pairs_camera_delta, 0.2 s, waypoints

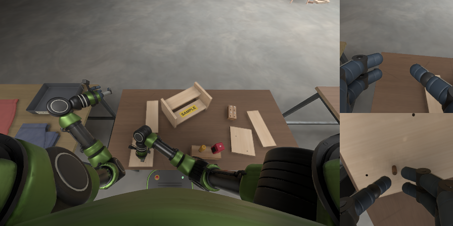R -161 268 813, -3 43 90, 18 -88 43, 13, tips 0 -15 146, 12 15 147, -12 14 147. L -368 -131 685, 0 -49 87, 100 0 0, 35, tips 0 27 146, 12 -26 147, -12 -26 147. Base. Head 0 60. Camera 909, 0 -50 -87

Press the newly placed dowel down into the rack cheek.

R: position x=-1 y=-7 z=+5 grip=+1 thumb thumb_x=+0 thumb_y=-1 thumb_z=+0 index index_x=+0 index_y=+0 index_z=+0 middle middle_x=+0 middle_y=+0 middle_z=+0 | L: position x=+0 y=+0 z=+0 thumb thumb_x=+0 thumb_y=+0 thumb_z=+0 index index_x=+0 index_y=+0 index_z=+0 middle middle_x=+0 middle_y=+0 middle_z=+0 | base forward=+0 left=+0 turn_left=+0.0 | head pan=-0.2 tilt=+0.0
